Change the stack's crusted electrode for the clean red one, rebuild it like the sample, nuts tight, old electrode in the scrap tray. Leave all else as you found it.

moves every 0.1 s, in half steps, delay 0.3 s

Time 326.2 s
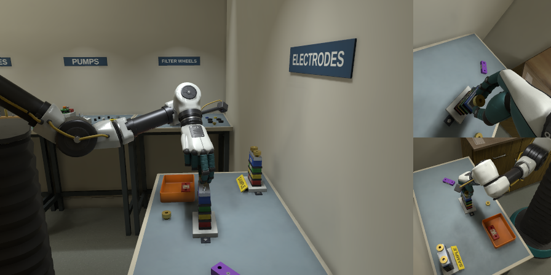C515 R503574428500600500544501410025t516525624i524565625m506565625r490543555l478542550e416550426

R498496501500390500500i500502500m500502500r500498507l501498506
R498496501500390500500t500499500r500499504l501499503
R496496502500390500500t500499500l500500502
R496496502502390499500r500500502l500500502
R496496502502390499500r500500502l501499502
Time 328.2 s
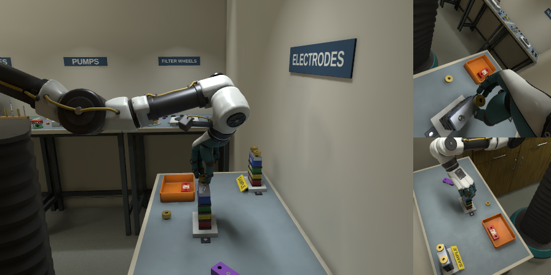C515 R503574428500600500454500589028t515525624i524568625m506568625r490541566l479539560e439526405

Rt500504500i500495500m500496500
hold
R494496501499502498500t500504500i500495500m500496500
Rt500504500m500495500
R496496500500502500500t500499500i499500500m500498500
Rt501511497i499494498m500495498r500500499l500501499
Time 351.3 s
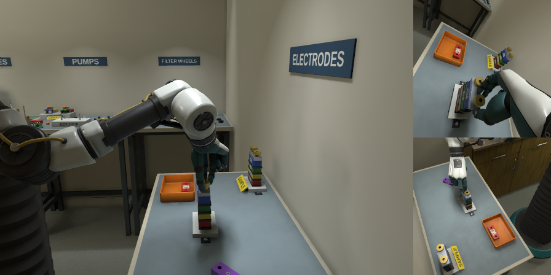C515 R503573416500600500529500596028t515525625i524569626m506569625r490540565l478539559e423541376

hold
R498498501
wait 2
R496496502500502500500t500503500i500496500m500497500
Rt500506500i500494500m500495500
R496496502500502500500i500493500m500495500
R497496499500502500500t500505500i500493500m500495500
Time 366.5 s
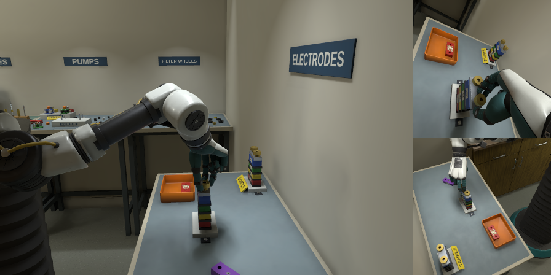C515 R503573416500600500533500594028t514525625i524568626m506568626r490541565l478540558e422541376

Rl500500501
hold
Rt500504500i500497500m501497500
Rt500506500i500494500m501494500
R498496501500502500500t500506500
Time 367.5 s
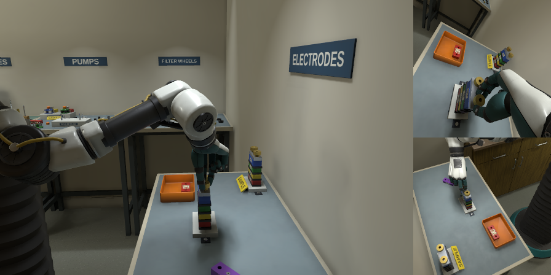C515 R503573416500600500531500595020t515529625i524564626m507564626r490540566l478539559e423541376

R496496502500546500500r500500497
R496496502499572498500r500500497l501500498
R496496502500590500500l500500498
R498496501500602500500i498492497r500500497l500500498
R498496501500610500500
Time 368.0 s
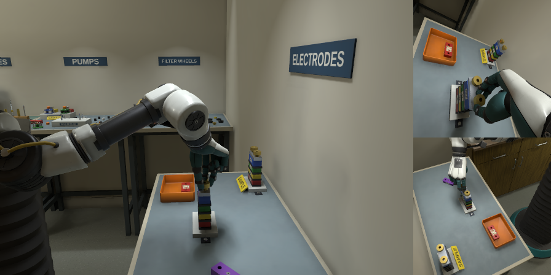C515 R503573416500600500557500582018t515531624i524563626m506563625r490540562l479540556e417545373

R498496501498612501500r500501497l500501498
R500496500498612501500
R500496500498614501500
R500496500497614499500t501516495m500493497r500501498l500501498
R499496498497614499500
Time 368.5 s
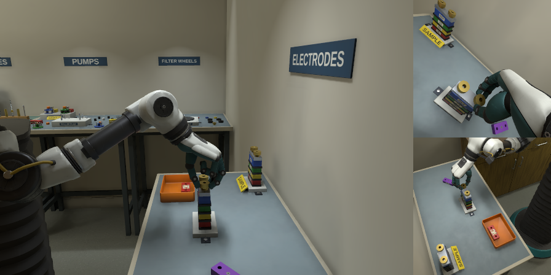C515 R503573416499600501600501501018t515530624i524563625m506563625r490541558l478540553e410557390

R499496498498612501500
R499496498498614501500i499493498r499502499
R499496498498614501500
R497496499498590501500
R496496497498548501500
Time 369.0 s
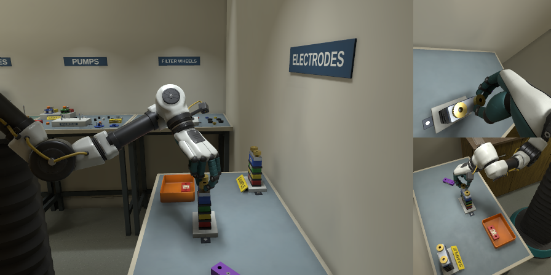C515 R503573416500600501555501416018t515530624i524563625m506563625r490542556l478541551e417552416

hold
hold
Rt502512497i499495499m500495499
R498496496500492500500t500504499i500498499m500498499
R499496498500464500500t500499500i500501500m500501500
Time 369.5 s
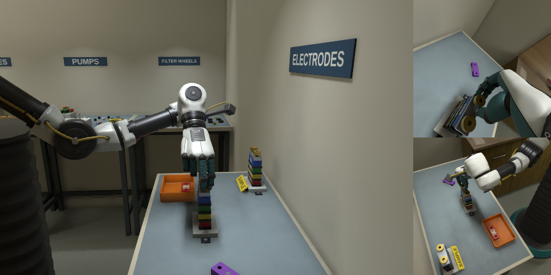C515 R503573416500600500517500401018t514530624i524562625m506563625r490543556l478541551e423545422

R497496499500432500500t500497500i500503500m500503500
R497496499500408500500t500497500i500505500m500504500
R497498499500394500500i500503500m500503500
R497496499500390500500
R496496502500388500500m500501500r500499501l500500501
R497496504500390500500m500501500
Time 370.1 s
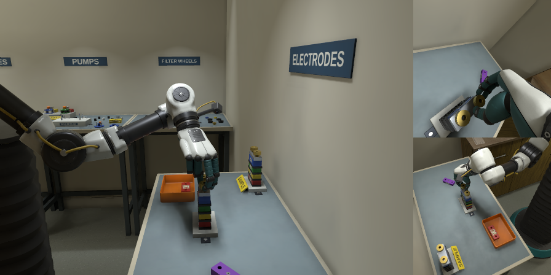C515 R504573416500600500562500422026t515525625i524566625m506566625r490543556l478541551e414555412

R497496504500388500500i500501500r500499504l500500503
R496496502502390499500m500501500l501498505
R496496502502388499500r501497504l501499504
R496496502503390501500r500499505
R498496501503394501500r500499505l500500502
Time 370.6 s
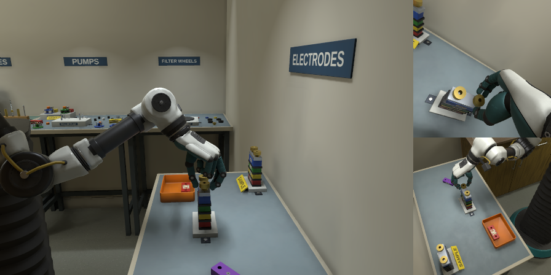C515 R503573416500600499600500508028t515525625i524567625m506568625r490542558l478541553e410555385

R500496500503396501500
R498494501503400501500r500500502l500500502
R499494503503428501500
R499494503502466499500l501500501
R496496502
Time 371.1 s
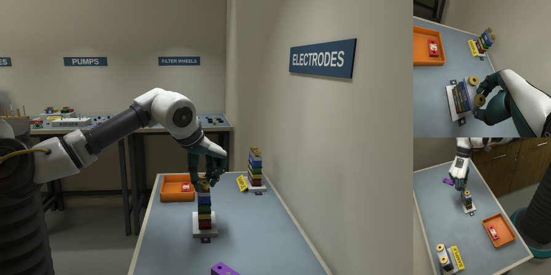C515 R503573416500600499551501586028t514525625i524568625m506568625r490540565l478540557e420543375

hold
Rl500499501
hold
Rt501503500i500499500m500498500
Rt501506500i500496500m500495500
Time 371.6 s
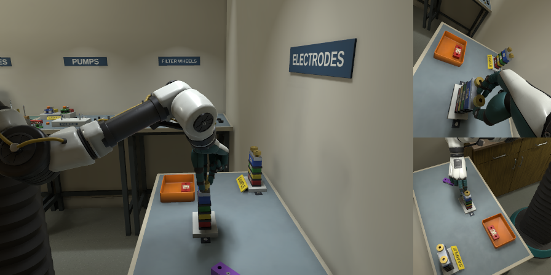C515 R503573416500600500529500596028t514525625i524568625m506568625r490540566l479540559e423541376

R498496501500502500500
Rt500505500i499496500m500495500
R496496500500502500500t500500499i499498501m500495500
R496496500500502500500t500505499i499499500m500498499
R496498500498504501500t501511497i499496499m500496498r500501498l501500498
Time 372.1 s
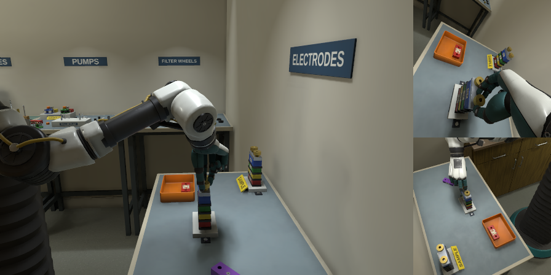C515 R504573416500600500530500595021t515529625i524565625m506565625r490540566l478539560e423541376

R497498499498522501500t501515496i499494498m500494497r500500497
R498496501500546500500r500500497l501500497
R496496502500572500500t502514496i499493498m500492497r500500497
R496496502500590500500r500500497l501500497
R496498502499602498500r500500497
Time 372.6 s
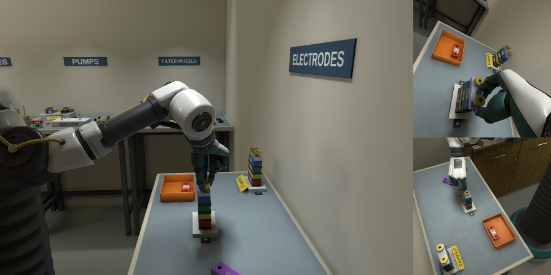C515 R503573416499600500541500591018t515530624i523564626m506564625r490540564l479539558e420543374

R498498501499608498500t502515496i499492498r500500497l500500498
R498496501500612500500m499492497r500501497l500500498
R498496501500614500500l500501498
R498498501498614501500t501516495r500501498l500501498
R500498500498614501500
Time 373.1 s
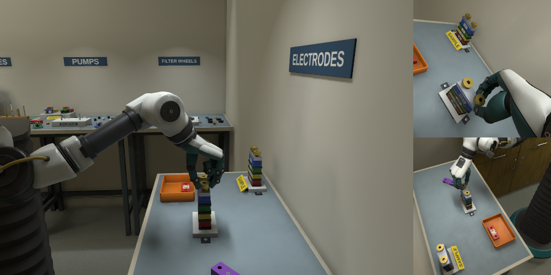C515 R503573416500600500595500531018t515530624i524564626m507563625r490540559l479539554e410555383

R500498500498614501500
R499498498498612501500r499501499l500501499
R499498498498614501500
R499498498498614501500
R497496499498590501500i499494498r500502499l500501500
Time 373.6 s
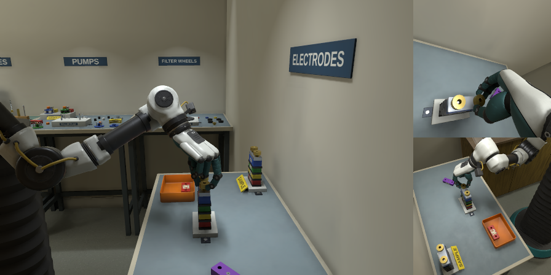C515 R503573416500600501577500436018t515530624i524563625m506562625r490541557l479540552e414555412

R497496499498546501500
hold
hold
R496496497501498502500t502513496i499496498m500495498
R496498497501492502500t501504499i500498499m500498499
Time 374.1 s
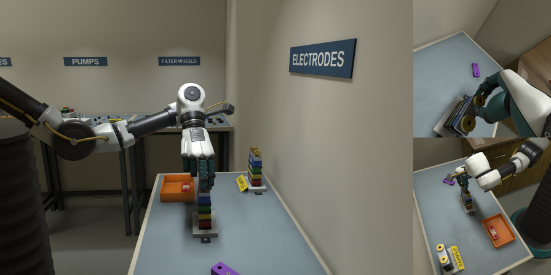C515 R503573416501600500517500401018t514530624i524562625m506562625r490543556l478542551e423545422

R499498498501464502500t500499500i500501500m500501500
R497496499500432500500t499497500i500503500m500504500
R497496499500408500500t499496500i500505500m500505500
R497498499500396500500
R498496501500390500500
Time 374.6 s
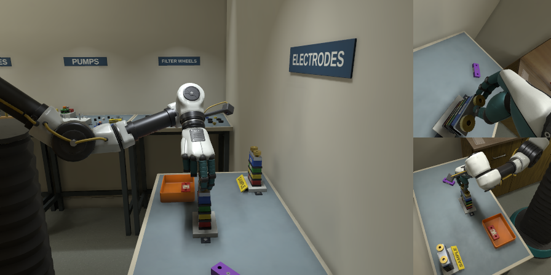C515 R504573416500600500533500405021t515527625i524563625m506563625r490543556l478542551e419550419

R496496502499390498500m500501500r500499502l500500502
R496496502499388498500t501501500r500498506l501498505
R496496502500388500500r500498504l501497505
R496496502501390502500r500498506l501498505
R496496502503390501500r500499505l500500503
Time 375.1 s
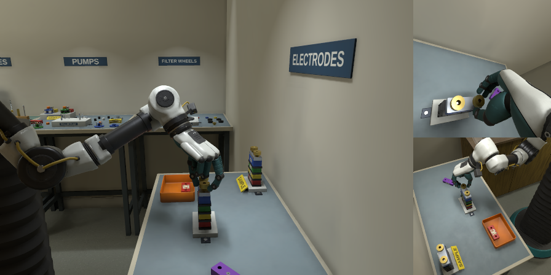C515 R503573416500600500595500470029t514524625i524568625m506568625r490543557l478542552e410558397

R498496501503392501500l500500502
R498496501503394501500l500500502
R499496503503398501500r500500501
R499494503503402501500
R498494501502428499500
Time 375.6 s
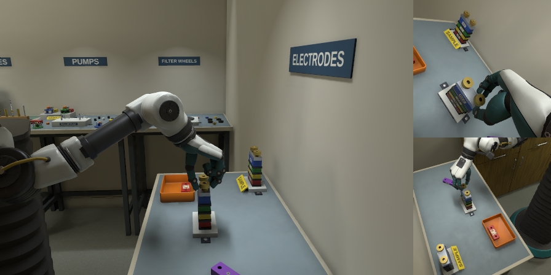C515 R503573416500600499578501563028t515525625i524568625m506568625r490540565l478540558e415547374

R498494501502466499500
hold
hold
R497496499500500500500
hold
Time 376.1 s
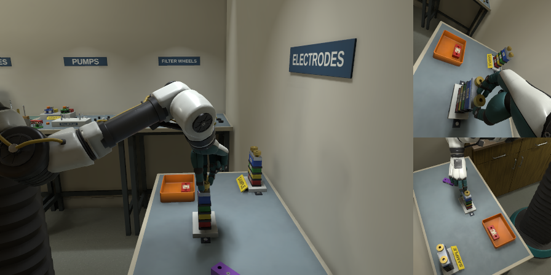C515 R503573416500600500529500596028t515525625i524568625m506568625r490540566l478539560e423541376

hold
R496496502500502500500t500506500i500497501m501496501
R496496502
R496496502500502500500t500506500i500496500m500495500
R496496502500502500500t500500499i500494500m500498500
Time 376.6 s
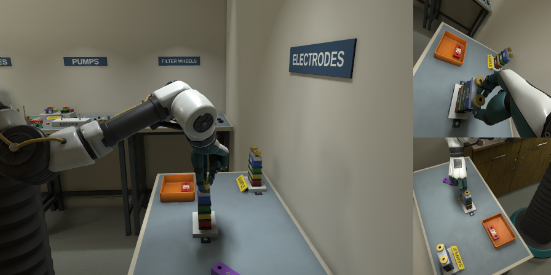C515 R503573416500600500529500596027t515525625i524568625m506568625r490540566l478539560e423541376

R496498502500504500500i500494499m500499499
R498498501500508500500t501505499i499498500m500497499
R497496499500528500500t501512498i499498499m500494498r500500498l501500498
R497496499498554501500t502515497i499497499r500500497
R496496500498580501500i499495498l501500497
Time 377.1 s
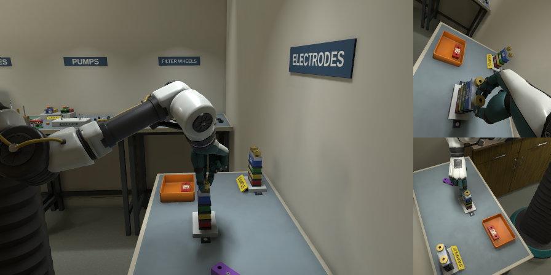C515 R503573416500600501532500595021t515528624i524562626m507564626r490540566l478539560e422542376

R496498502499594498500i499494498m499493498r500500497
R496498502499604498500i499493498m499492497r500500497l501500498
R498498501500610500500t501514496i499492498l500500498
R499498503500612500500t501516495i498492497m500491496r500500497l500500498
R498498501500614500500l500500498
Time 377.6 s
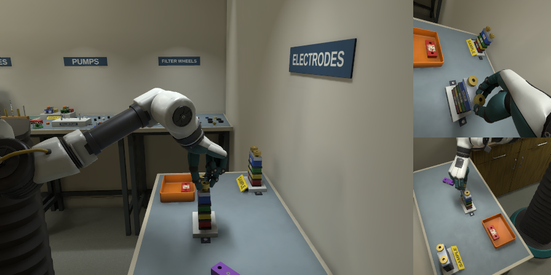C515 R503573416500600500574500567018t515531624i524564626m507564626r490540563l479539557e414548374

R500498500498612501500r500501497l500501498
R500498500498614501500l500501498
R499496498498614501500
R499496498498612501500t502517495r500501499l500501498
R499498498498614501500
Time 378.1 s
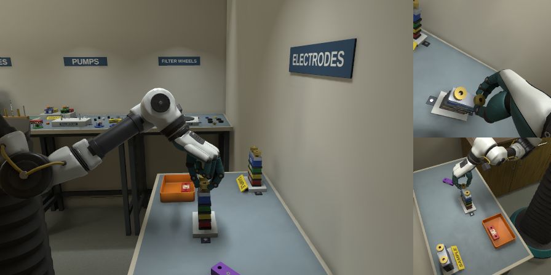C515 R503573416500600501594501465018t515530625i524563625m506563625r490540558l479540553e411558404

R497498499498612501500
R497496499497576499500r499501499
R496496497497534499500
hold
R496496497
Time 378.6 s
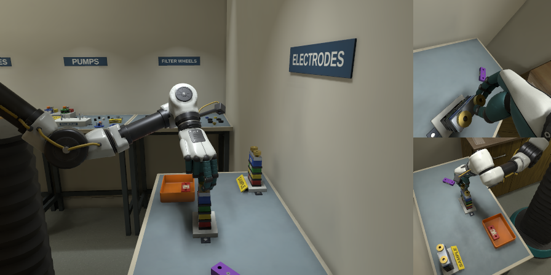C515 R503573416500600501531501405018t515530625i524563625m506563625r490542557l478541551e421548420

hold
R496496500500500500500
hold
hold
hold
